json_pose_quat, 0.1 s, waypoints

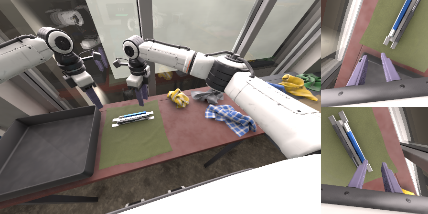R 552 -30 876, 0 0 -100, 85 -53 0, 39. L 550 183 912, 0 0 -100, -84 -54 0, 38. Base. Head -14 49. Camera 146 -19 1276, 64 -16 -75, -25 -97 0
{"right": {"position": [0.552, -0.030, 0.876], "rotation": [0.000, 0.876, 0.482, 0.001], "gripper": 0.039}, "left": {"position": [0.550, 0.183, 0.912], "rotation": [0.002, 0.877, -0.481, 0.000], "gripper": 0.038}, "base": [0.000, 0.000, 0.000], "head": [-0.248, 0.851]}

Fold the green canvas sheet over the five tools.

{"right": {"position": [0.554, -0.036, 0.874], "rotation": [0.000, 0.921, 0.390, 0.002]}, "left": {"position": [0.558, 0.175, 0.908], "rotation": [0.002, 0.922, -0.386, 0.001]}, "head": [-0.260, 0.844]}
